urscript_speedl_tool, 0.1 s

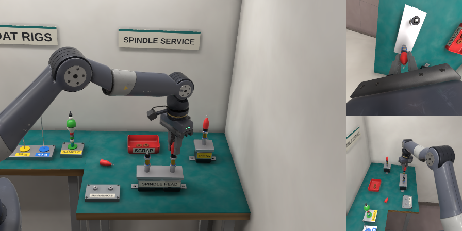R 46 768 1195, -1 100 0, -62 -1 79, 19. Base. Camera 921, 3 48 88, 100 -6 0

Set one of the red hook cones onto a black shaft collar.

speedl(in_tool([0.002, -0.001, 0.003, -0.02, 0.00, -1.33]), a=5)
rq_move(176)
set_base([0.000, 0.000, 0.00])
